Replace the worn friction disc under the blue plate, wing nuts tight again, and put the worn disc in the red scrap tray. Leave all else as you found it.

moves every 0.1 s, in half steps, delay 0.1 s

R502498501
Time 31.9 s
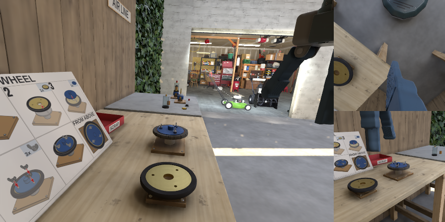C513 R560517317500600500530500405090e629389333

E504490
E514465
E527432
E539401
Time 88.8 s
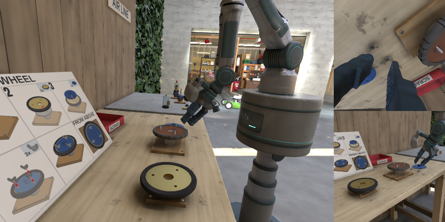C513 R523558443440579512427452451028e567413438

R520492445480530553500
R522492447477526555500
R521494447476520559500
R519496448475514560500
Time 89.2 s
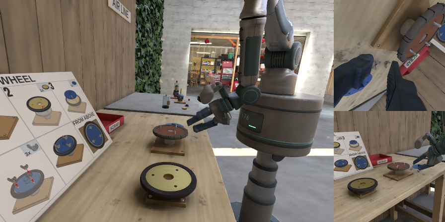C513 R527557432418554519443421477028e572428411

R518496452473508560500
R519496455473504556500
R521500450480496540500
R523502445489490520500
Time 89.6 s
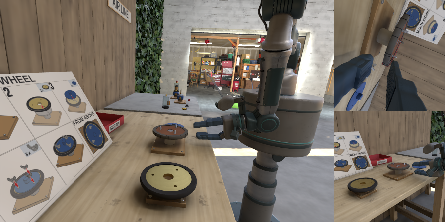C513 R531555421403518518481402497028e582452390

R515502465495492507500
R507500489
hold
R500498502
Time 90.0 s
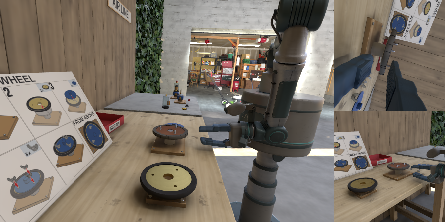C513 R534556413401510513490401502028e587458385

hold
hold
R500500502
R498500504
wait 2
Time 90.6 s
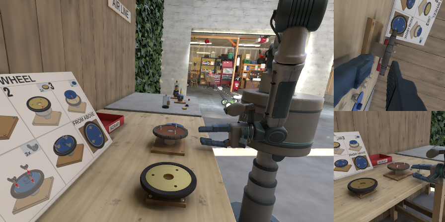C513 R533556413401510513490401501028e587458385

hold
R472494505500500504500
R445492509501498506500
R433496512501498506500
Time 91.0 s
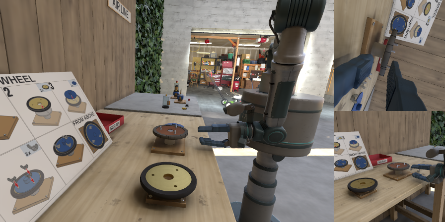C513 R533556413401510512490401501028e585458386

R445498511501498508496
R468504506
R488506503
R500504500
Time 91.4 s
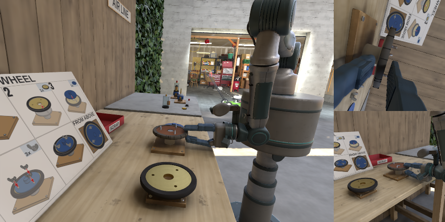C513 R520556415401505512495400500024e574461393

R502500502498500500500
hold
R500498502500500500476
hold
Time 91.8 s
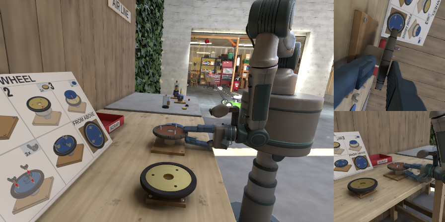C513 R520557415401505512495400501024e574462393

hold
hold
hold
hold
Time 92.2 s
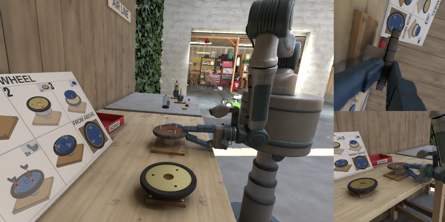C513 R519557415401504512496400500011e574462393

R502492502
R502484502498500496500
R502474502
R502468502
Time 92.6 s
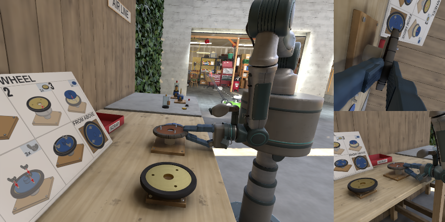C513 R519556415401506512494400501011e574460393

R502460502
R496456504500502500500
R470462517501512494500
R436474536503524490500
